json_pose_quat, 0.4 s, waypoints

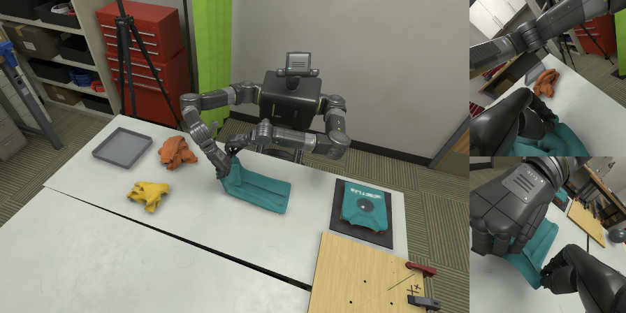R 590 -220 129, -2 -14 -99, 13 98 -14, 0, tips 15 37 126, 22 51 126, 2 51 126, -13 46 121, -27 49 109. L 457 -201 128, -2 -17 -99, 13 98 -17, 0, tips 14 -38 124, 22 -50 126, 4 -52 126, -13 -48 122, -27 -49 109. Base. Camera 1304 6 1026, -66 -16 -73, -25 97 2
{"right": {"position": [0.590, -0.220, 0.129], "rotation": [0.006, -0.067, -0.995, 0.072], "gripper": 0.000, "thumb": [0.015, 0.037, 0.126], "index": [0.022, 0.051, 0.126], "middle": [0.002, 0.051, 0.126], "ring": [-0.013, 0.046, 0.121], "little": [-0.027, 0.049, 0.109]}, "left": {"position": [0.457, -0.201, 0.128], "rotation": [0.006, -0.065, -0.994, 0.085], "gripper": 0.000, "thumb": [0.014, -0.038, 0.124], "index": [0.022, -0.050, 0.126], "middle": [0.004, -0.052, 0.126], "ring": [-0.013, -0.048, 0.122], "little": [-0.027, -0.049, 0.109]}, "base": [0.000, 0.000, 0.000]}

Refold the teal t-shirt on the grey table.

{"right": {"position": [0.604, -0.120, 0.155], "rotation": [0.009, -0.067, -0.986, 0.154], "thumb": [0.019, 0.073, 0.109], "index": [0.019, 0.031, 0.117], "middle": [0.005, 0.041, 0.121]}, "left": {"position": [0.469, -0.104, 0.153], "rotation": [0.014, -0.062, -0.982, 0.180], "thumb": [0.019, -0.071, 0.108], "index": [0.018, -0.031, 0.116], "middle": [0.005, -0.042, 0.120]}}
